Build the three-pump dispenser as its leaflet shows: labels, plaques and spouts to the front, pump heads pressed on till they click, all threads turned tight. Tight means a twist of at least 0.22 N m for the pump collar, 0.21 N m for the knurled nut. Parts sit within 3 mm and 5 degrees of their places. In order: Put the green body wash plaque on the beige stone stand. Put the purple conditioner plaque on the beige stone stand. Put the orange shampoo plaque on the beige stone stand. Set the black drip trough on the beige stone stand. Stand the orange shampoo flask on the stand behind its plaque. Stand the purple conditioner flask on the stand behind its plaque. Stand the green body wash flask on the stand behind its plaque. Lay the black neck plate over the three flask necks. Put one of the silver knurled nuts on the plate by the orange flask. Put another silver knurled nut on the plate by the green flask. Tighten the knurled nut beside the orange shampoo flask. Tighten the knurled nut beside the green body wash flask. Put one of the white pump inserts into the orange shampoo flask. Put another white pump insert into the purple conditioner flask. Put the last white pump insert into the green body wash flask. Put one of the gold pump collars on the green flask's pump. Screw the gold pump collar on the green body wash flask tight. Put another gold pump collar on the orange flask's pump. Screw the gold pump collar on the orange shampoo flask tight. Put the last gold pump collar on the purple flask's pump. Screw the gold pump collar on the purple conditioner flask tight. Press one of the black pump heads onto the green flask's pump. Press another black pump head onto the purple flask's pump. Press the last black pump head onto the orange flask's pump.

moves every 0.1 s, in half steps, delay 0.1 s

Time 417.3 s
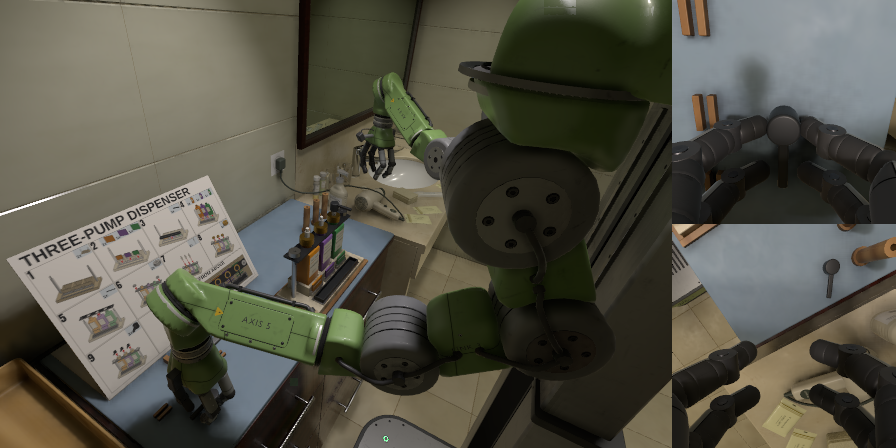C531 R540603507499600500444500583036t519474647i518526646m482527646r482474647e574564441 L453652339500600500588500452020t518517647i518481647m482483647r482517646e529588324

Lm500505500r500495500
Lm500505500r500495500
Lm500505500r500495500
Lm500505500r500495500
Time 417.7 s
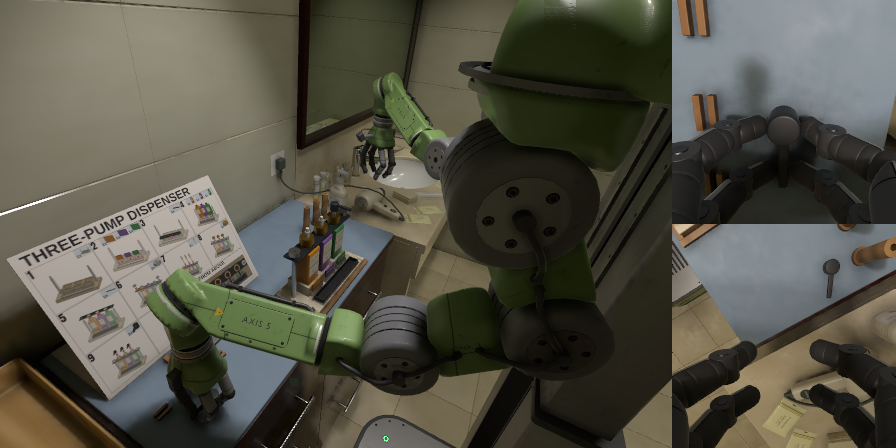C531 R540603507499600500444500583036t519474647i518526646m482527646r482474647e574564441 L453652339500600500588500452021t518518647i518481647m482488647r482513647e529588324

Lt500495498i500506498m500505498r500495498
Lt500489496i500516494m500514493r500487493
Lt500483493i500524490m500523487r500478488
Lt500482492i500525489m500524486r500477487
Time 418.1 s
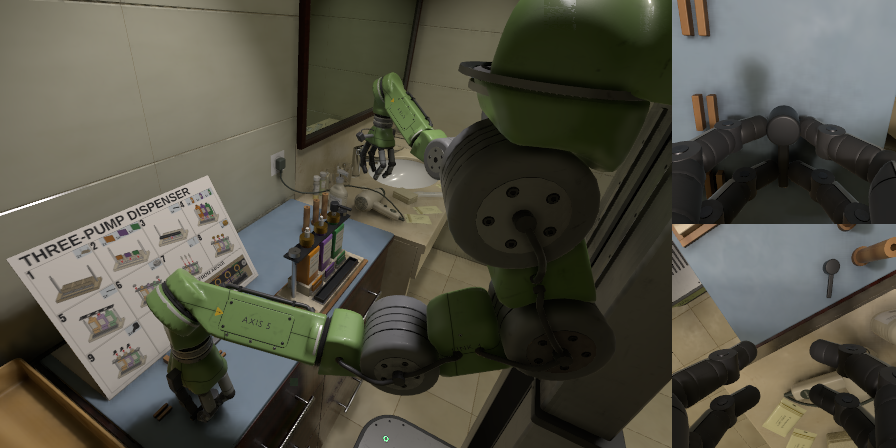C531 R540603507499600500444500583036t519474647i518526646m482527646r482474647e574564441 L453652339500600500588500452019t518517646i518482646m482490647r482510647e529588324

L500484500500508500500m500523487
L501456504500520500500
L506436519500544500500
L514428542501574499500
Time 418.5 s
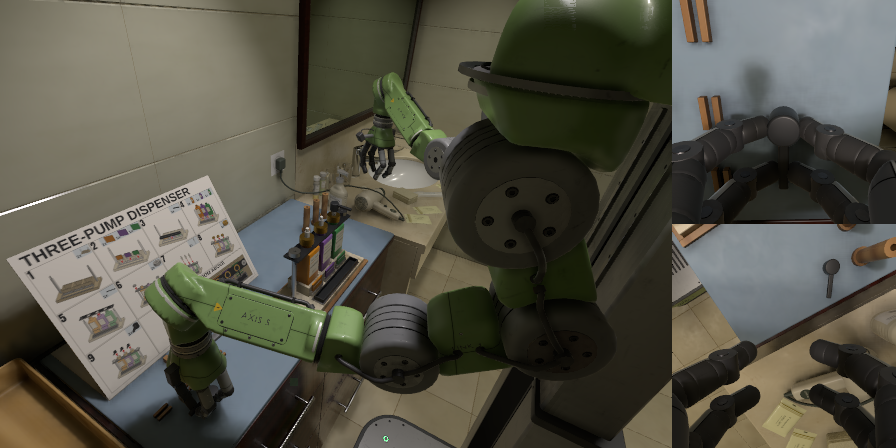C531 R540603507499600500444500583036t519474647i518526646m482527646r482474647e574564441 L453647339500600500584500446017t519516646i518483646m482491646r482509646e529586325

L518432562501592499500
L522442575500596500500
L525450580500596500500
L523452582501596499500
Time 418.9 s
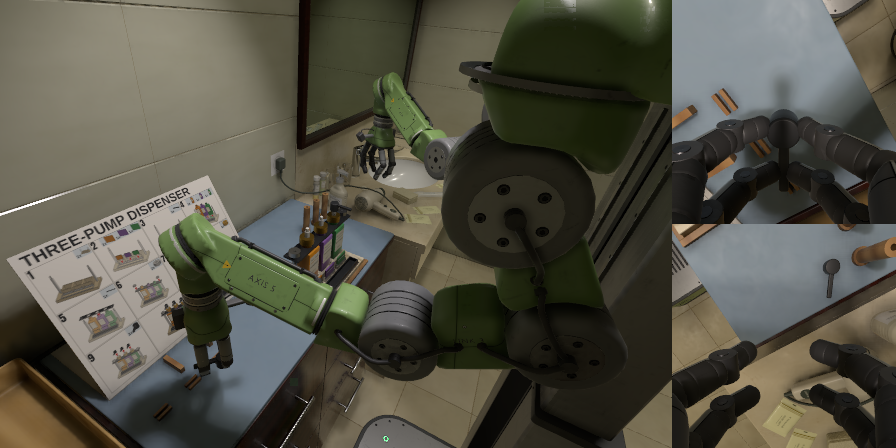C531 R540603507499600500444500583036t519474647i518526646m482527646r482474647e574564441 L456633352500600500536500407016t519515646i518483646m482491646r482509646e529582327

L523452582501596499500
L523452582500596500500
L523452582500596500500
L523452582501596499500
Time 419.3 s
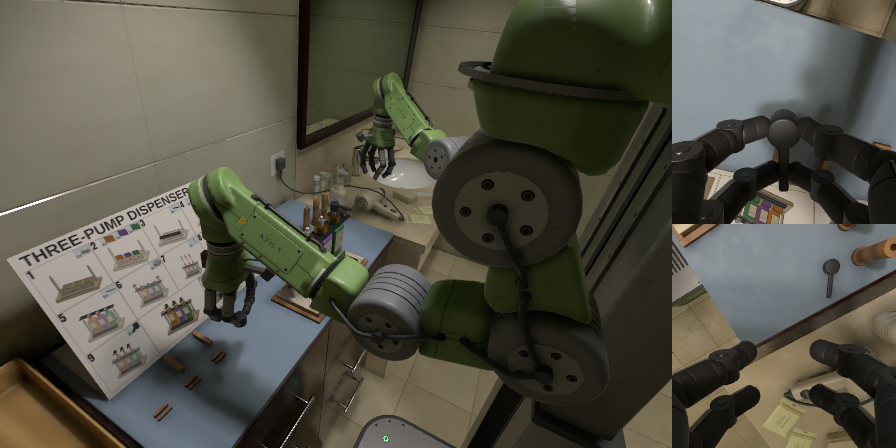C531 R540603507499600500444500583036t519474647i518526646m482527646r482474647e574564441 L461623370500600500465500406016t519515646i518483646m482491646r482509646e526579332

L523452582501596499500
L523454582501596499500
L525454580501596499500
L523452579501596501500
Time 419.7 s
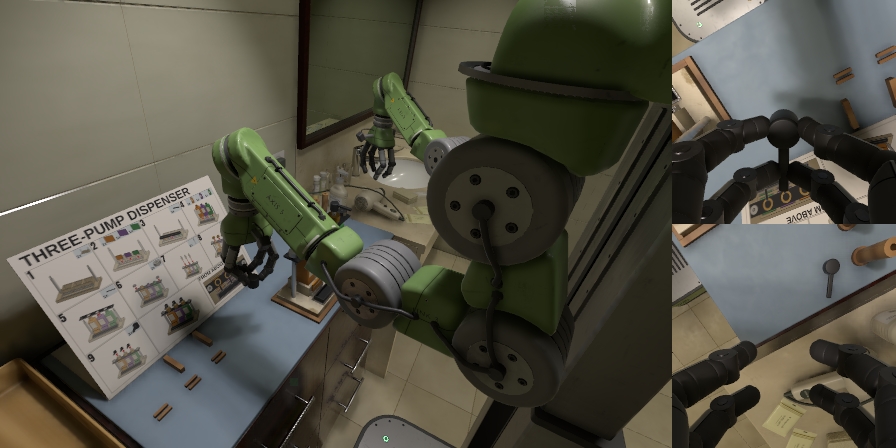C531 R540603507499600500444499583036t519474647i518526646m482527646r482474647e574564441 L466613388500600500412500453016t519515646i518483646m482491646r482509646e521574341

L525452580501596501500
L526452579501594499500e483462553
Re499500501 L530454578501594499500e491454549
L537454577503596500500
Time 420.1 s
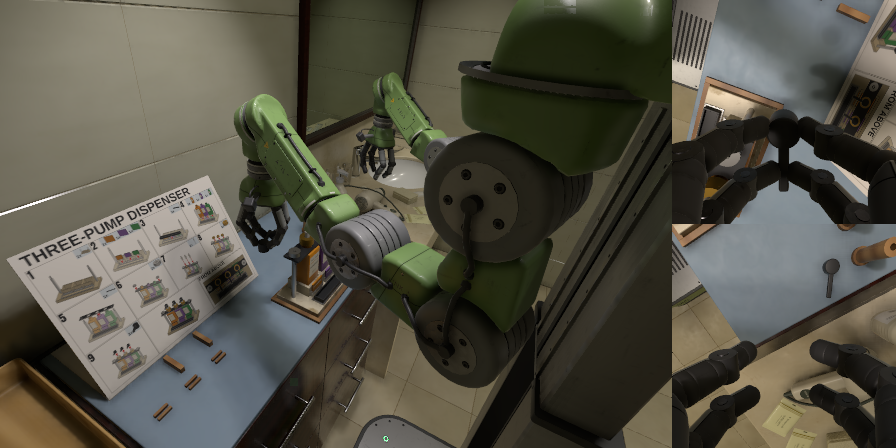C531 R540603507499600500444500583036t519474647i518526646m482527646r482474647e574564441 L471603406500600500403501524016t519515646i518483646m482491646r482509646e518567352

L551460570501596501500
L561464564501596501500
L571472551503596500500
L583482538503596500500
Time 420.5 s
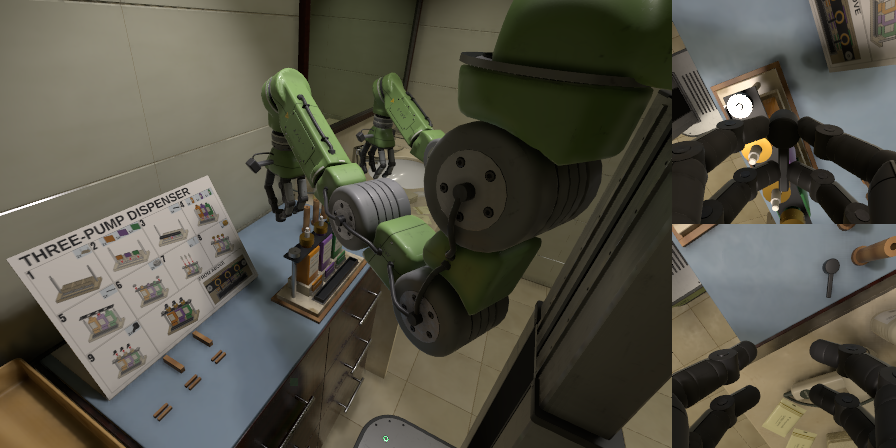C531 R540603507499600500444500583036t519474647i518526646m482527646r482474647e574564441 L481594423500600499443500582016t519515646i518483646m482491646r482509646e519559362

L592494524501596499500
L596504516501596499500
L583518511500588500500
L556536505500572500500
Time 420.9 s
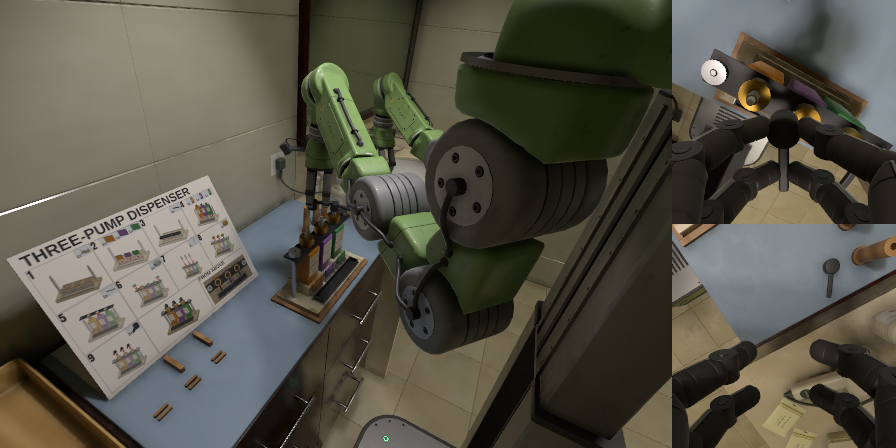C531 R540603507499600500444500583036t519474647i518526646m482527646r482474647e574564441 L500593430500600500512500599016t519515646i518483646m482491646r482509646e527558363

L530536503501546499500
L510520499501520499500
hold
hold
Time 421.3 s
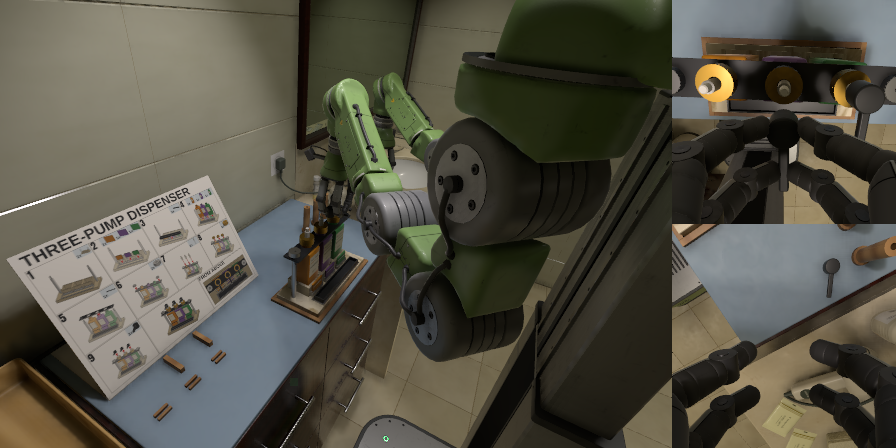C531 R540603507499600500444500583036t519474647i518526646m482527646r482474647e574564441 L508599432500600500548500588016t519515646i518483646m482491646r482509646e530565363

L502498496
L503498497500500500500
L499498499
L483500508500506503500
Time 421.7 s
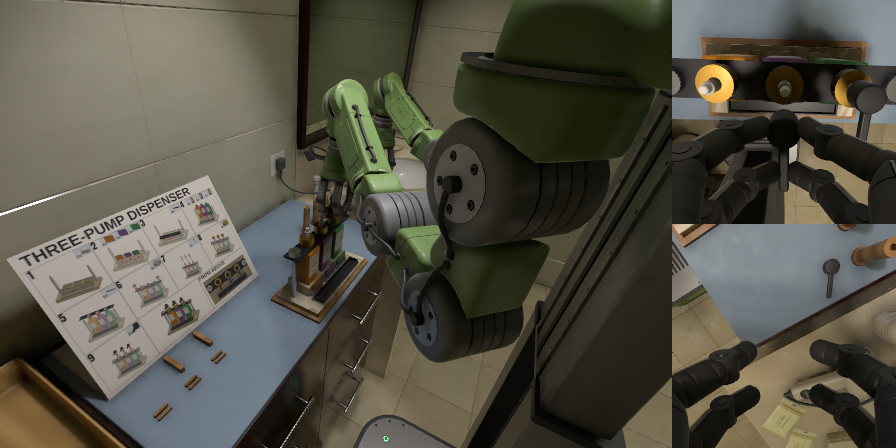C531 R540603507499600500444500583036t519474647i518526646m482527646r482474647e574564441 L508599431500600500548500588016t519515646i518483646m482491646r482509646e530565363

L470502514501510507500
L477506510503508506500
L493512501
L502514496
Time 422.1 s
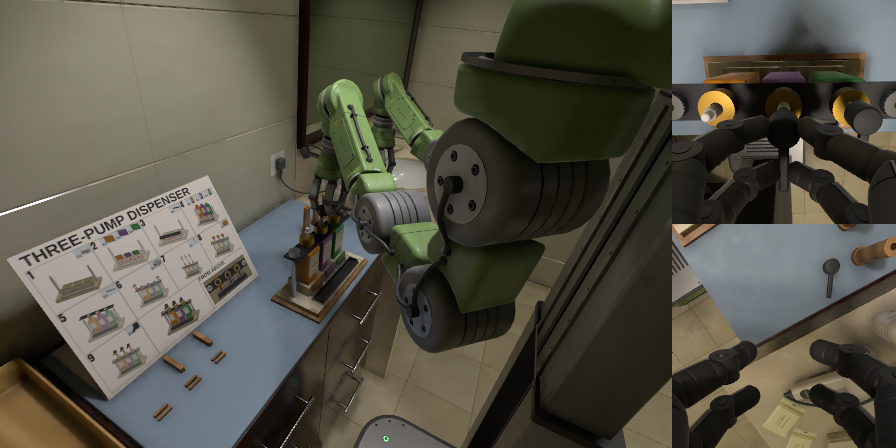C531 R540603507499600500444500583036t519474647i518526646m482527646r482474647e574564441 L503600434497600501552501585016t519515646i518483646m482491646r482509646e528566366

L503512494
L502512496
L503514497
L503512497
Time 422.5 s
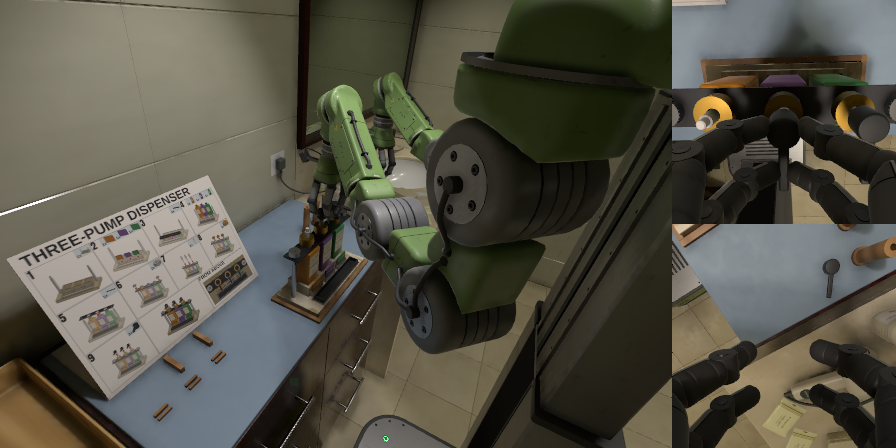C531 R540603507499600500444500583036t519474647i518526646m482527646r482474647e574564441 L503602434496600502552501585016t519515646i518483646m482491646r482509646e528569365

hold
Lt500484494r500477488
hold
Lt500480491i500529486m500528483r500471483
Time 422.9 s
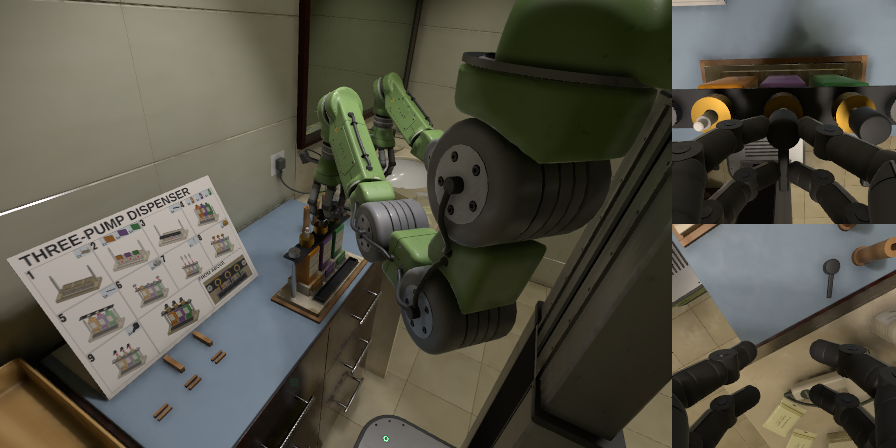C531 R540603507499600500444500583036t519474647i518526646m482527646r482474647e574564441 L503603434496600502552500585016t519515646i518483646m482491646r482509646e528570365

Lt499468480i500544470m500543466r500457466
Lt499461473i500552458m500549454r500450454
L502508496t500461473i500552458m500549453r500450453
L502510496i500552457
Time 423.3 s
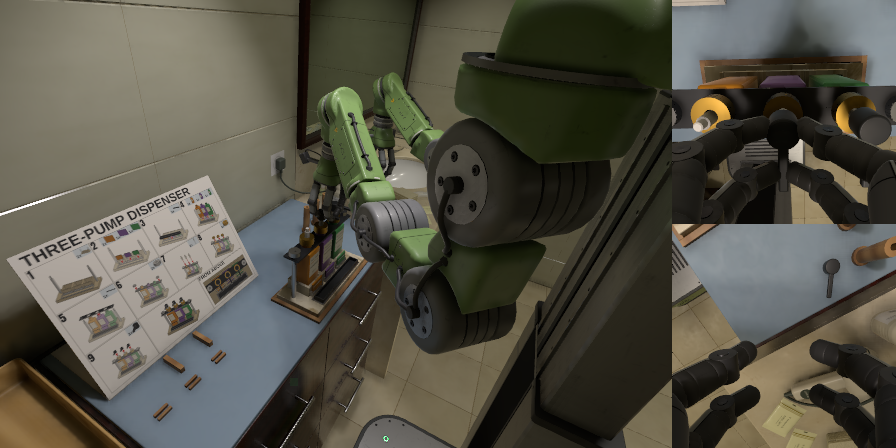C531 R540603507499600500444500583036t519474647i518526646m482527646r482474647e574564441 L503603434496600502552501585015t518514646i518484645m482492646r482509645e528570365

L502514496497500497500m500550453
L502522496r500451454
L500528497496500496500
L500532497
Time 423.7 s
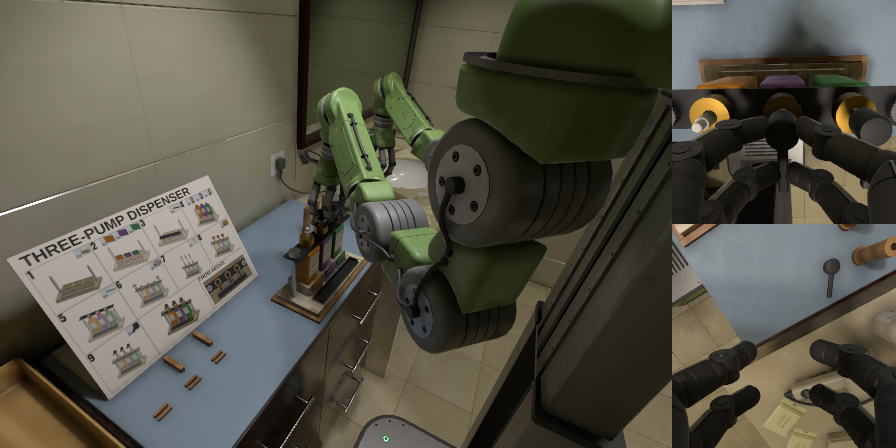C531 R541603507499600500444499583036t519474647i518526646m482527646r482474647e574564441 L503604434496600502552500585014t519513645i518483645m482492645r482508645e528570366

L500528497
hold
L500526494496500496500
hold
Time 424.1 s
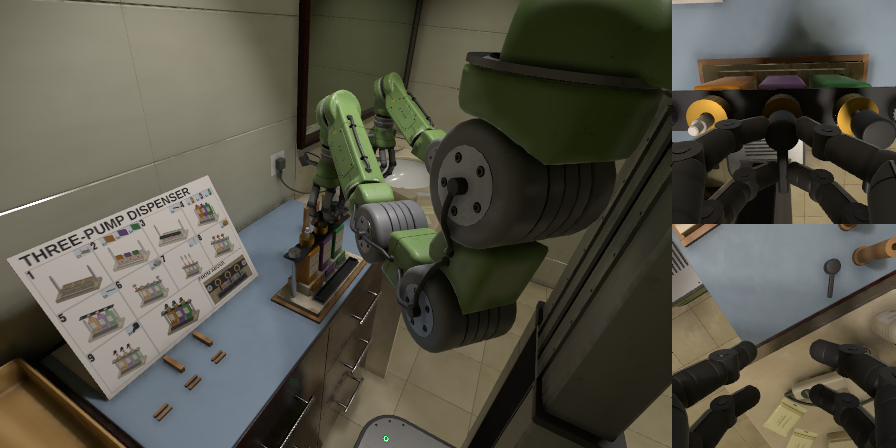C531 R541603507499600500444499583036t519474647i518526646m482527646r482474647e574564441 L503605434497600501552500585014t519513645i518483645m482492645r482508645e528571366

hold
R481520503500504500500 L502514496t499470482i500544472m500542468r500459469
R463542510500506500500 L502504496t500489495i500518493m500517492r500483492
R450560516500508500500 L502502496t500501500i500500501m500500501r500499500
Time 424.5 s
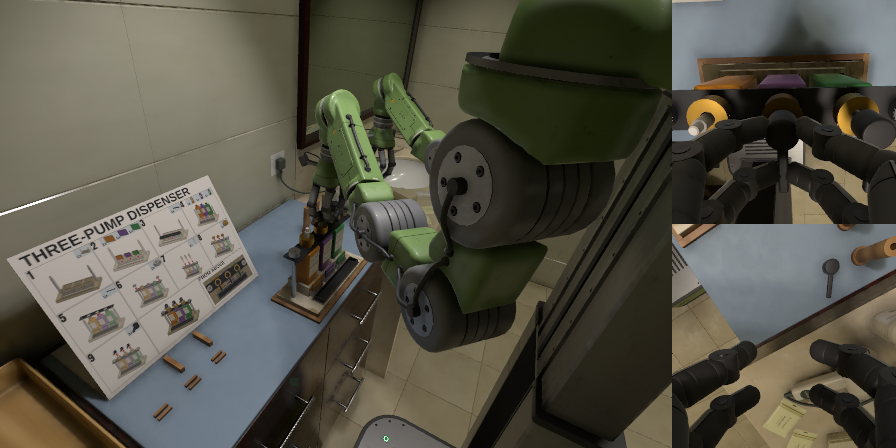C531 R539605507499600500445499584036t519474647i518526646m482527646r482474647e573565442 L503604434498600501552501585014t519513645i518483645m482492645r482508645e528570366

R444568516499512501500 Li500499500m500499500r500501500
R443572514500512503500 Lt500501500i500499500r500501500
R443572514501512501500 L500498494t500501500i500499500m500499499r500501500
R444576513501512501500 L497470494500496500500t500506500i500496500m500494500r500507500
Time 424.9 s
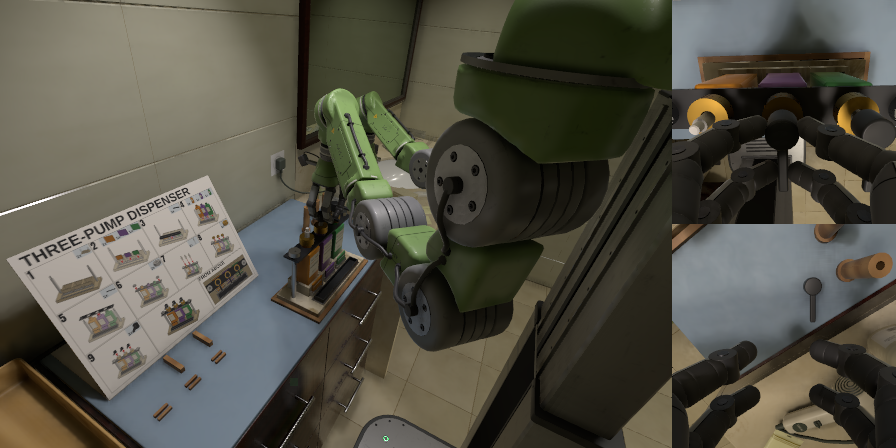C531 R527620511499600498452501588036t519474647i518526646m482527646r482474647e567574447 L503604434499600500552501585019t519516645i518480646m482489646r482511646e528569366

R451578512503512503500 L489442491500488500500t500512501i500490500m500484500r500516500
R467572506503510503500 L459444478501472499500t500511501i500493500m500486500r500515500
R484560501501508501500 L425466463501460499500t500505501i500497500m500491500r500509500
R493534498 L407488455500454500500t500499500
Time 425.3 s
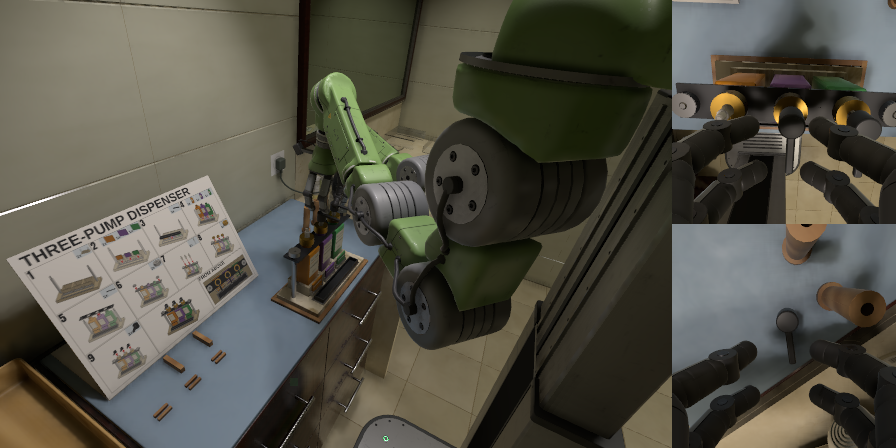C531 R518634514498600498459501591036t519474647i518526646m482527646r482474646e561581451 L501597433499600500547501588034t519525646i518475646m482480646r482520646e526561365

L403504450500452500500
L409514442500452500500
R503498497501500501500 L415516431501452501500
L426514421501452501500t499500500
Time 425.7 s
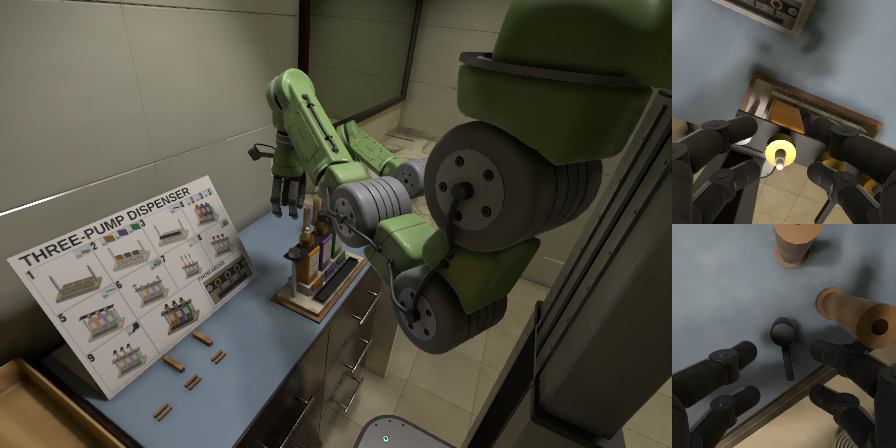C531 R516641514498600498461501592036t519474647i518526646m482527646r482474646e561582451 L479596422500600500509500600036t519526646i518473646m482475646r482526646e518560361

L433514415499452501500
L441512408499452501500
L446514405500452500500
L451514401500454500500
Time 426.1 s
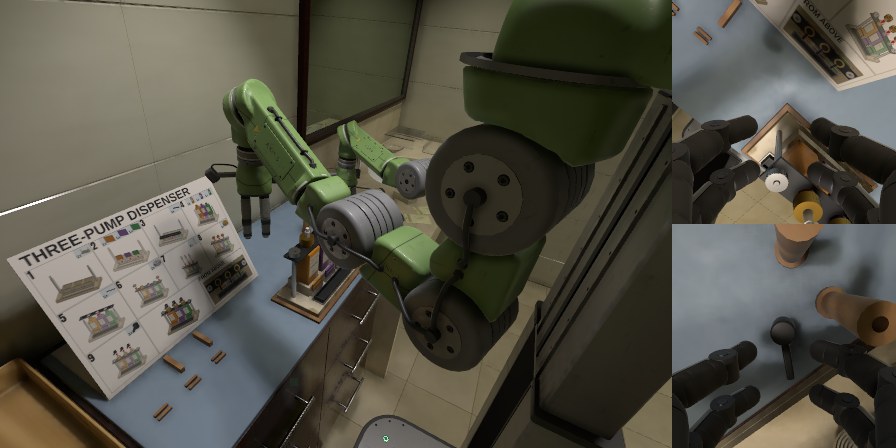C531 R516641514497600499461500592036t519474647i518526646m482527646r482474646e561583451 L463599404499600500473500596036t518526646i518473646m482475646r482526646e514562351

L454512399499454501500
L457510399499452501500e496518460
L458512398500452500500e493518463
L458512398500452500500e492514464
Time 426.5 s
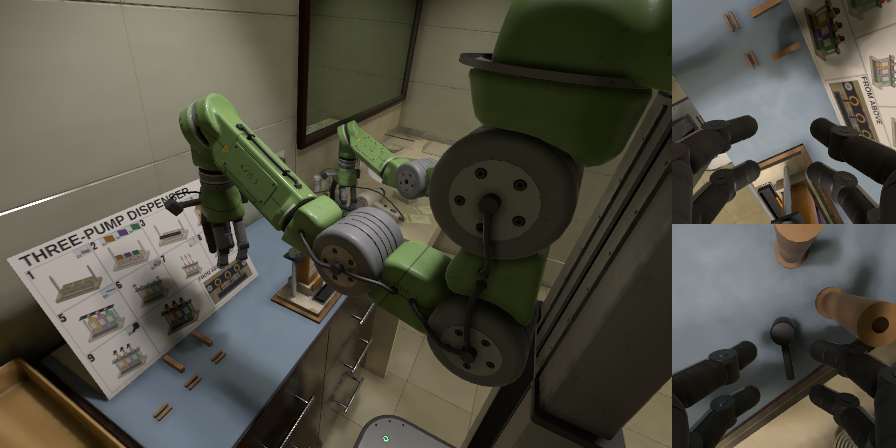C531 R516641514497600499461500592036t519474647i518526646m482527646r482474646e561583451 L454601385499600500444499583036t518526646i518473646m482475646r482526646e514565342

L459512399500454500500
L464514398499454501500
L470514395499452501500
L478516393500452500500
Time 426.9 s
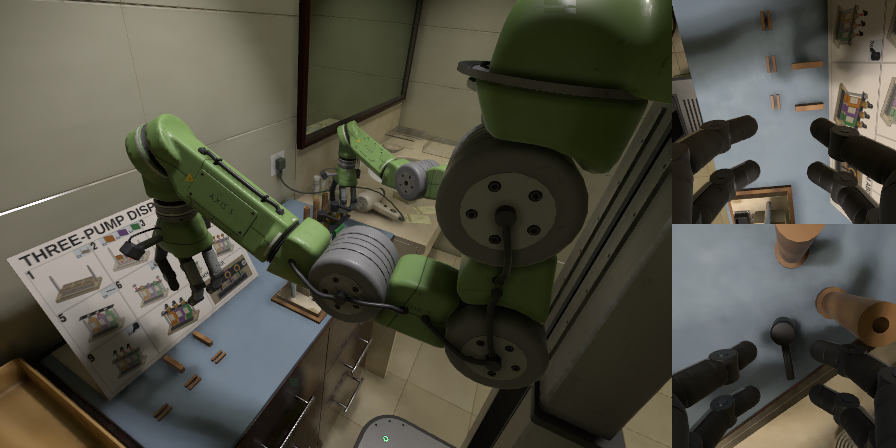C531 R516641514497600499461500592036t519474647i518526646m482527646r482474646e561584451 L444605361499600501416499554036t518526646i518473646m482475646r482526646e513568334

L488516392500452500500
L501520391499452501500
L512522392500454500500
L523522395500454500500
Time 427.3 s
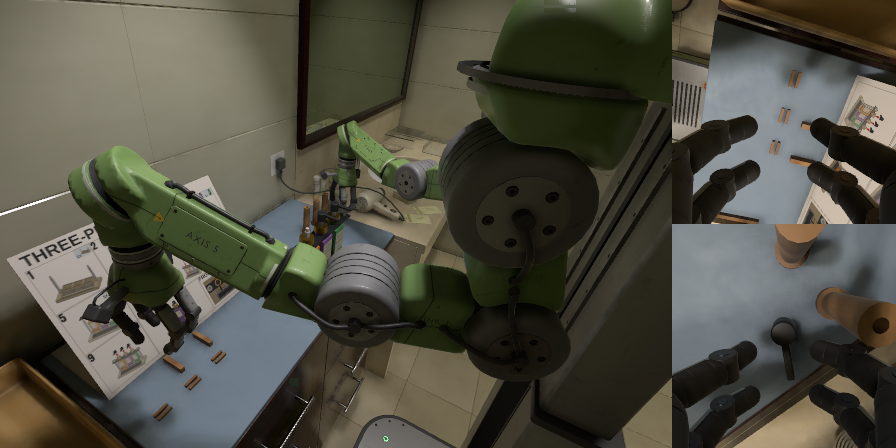C531 R516641514497600499461500592036t519474647i518526646m482527646r482474646e561584451 L441609338499600501402499520036t518526646i518473646m482475646r482526646e515570326

L530522399499454499500
L531520412499458499500
L526516428499466499500
L516508458497480500500
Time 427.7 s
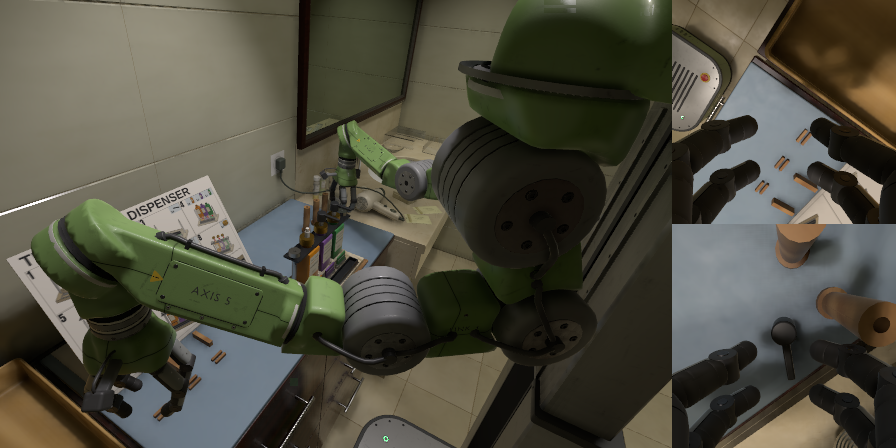C531 R516641514497600499461500592036t519474647i518526646m482527646r482474646e561584451 L447614316499600502401499487036t518526646i518473646m482475646r482526646e521573320

L506502486
hold
hold
hold
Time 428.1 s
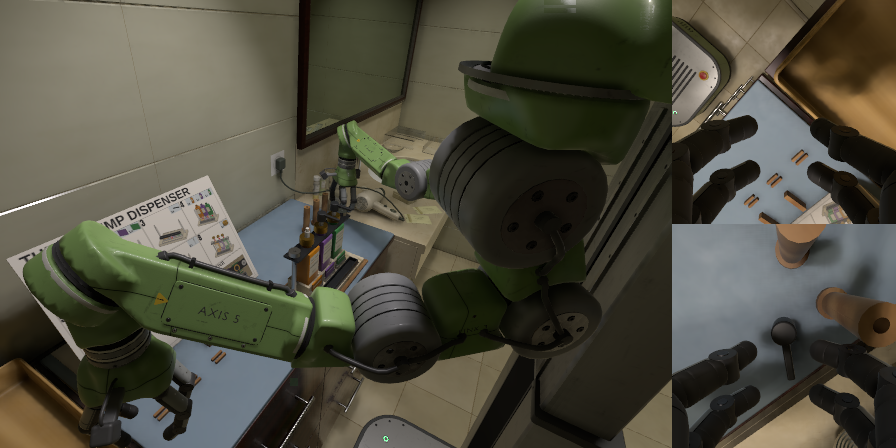C531 R516641514498600499461500592036t519474647i518526646m482527646r482474646e561584451 L449615311499600500403499478036t518526646i518473646m482475646r482526646e523574319

hold
R500498497
R499498496
hold
hold
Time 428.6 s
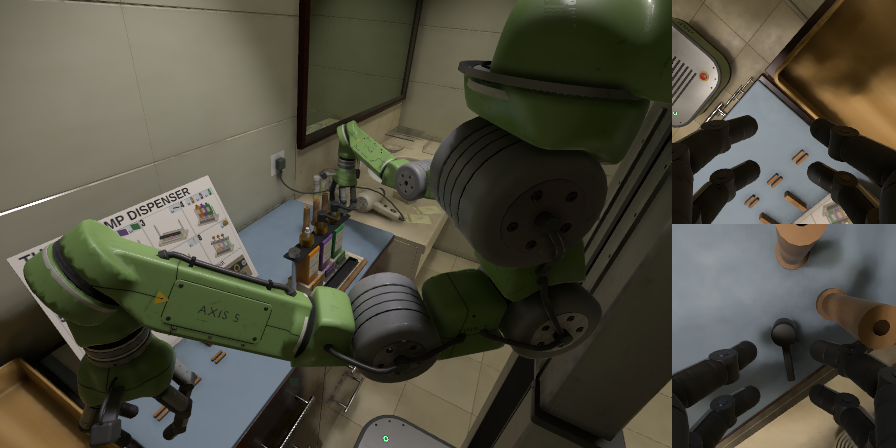C531 R516641514497600499461500592036t519474647i518526646m482527646r482474646e561584451 L449615311499600500402499478036t518526646i518473646m482475646r482526646e523574319

hold
R503524500
R503548500
R503552500
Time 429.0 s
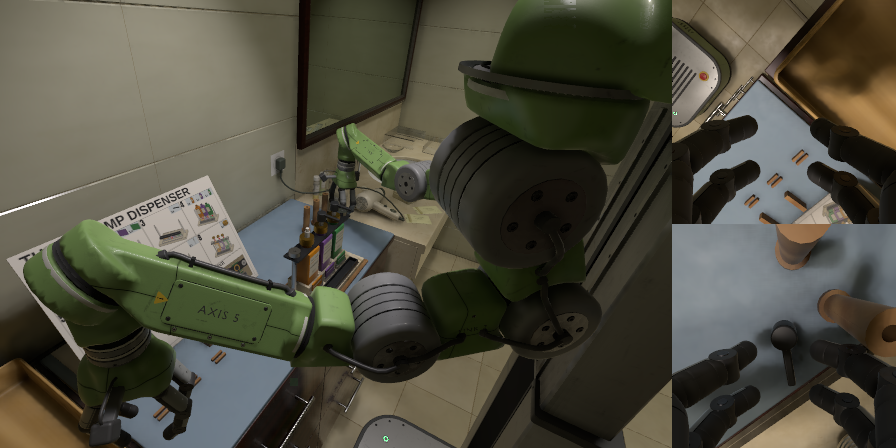C531 R516645514498600499461500592036t519474647i518526646m482527646r482474646e561584451 L449615311499600500402499478036t518526646i518473646m482475646r482526646e523574319

R501540499
R503522497
R501506499
R501498499
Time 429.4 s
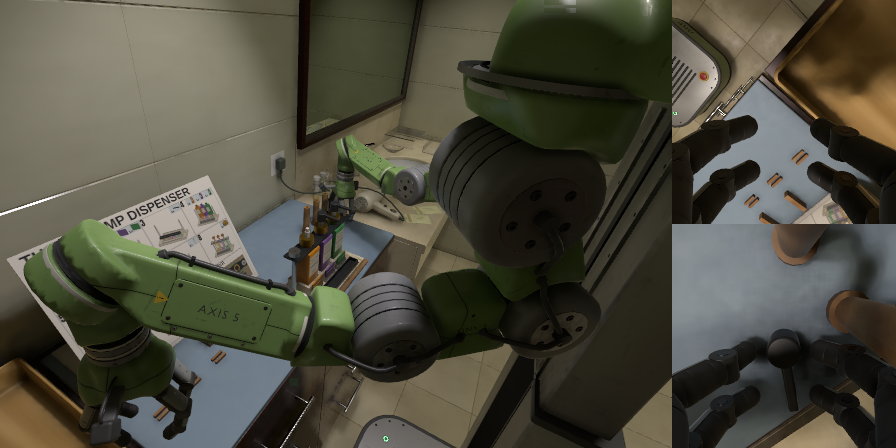C531 R516652514498600499461500592036t519474647i518526646m482527646r482474647e561587451 L449615311499600500402499478036t518526646i518473646m482475646r482526646e523574319

hold
Rt500503500i500498500m500498500r500503500
Rt500505500i500496500m500496500r500505500
Rt500505500m500496500
Rt500505500i500496500m500496500r500505500
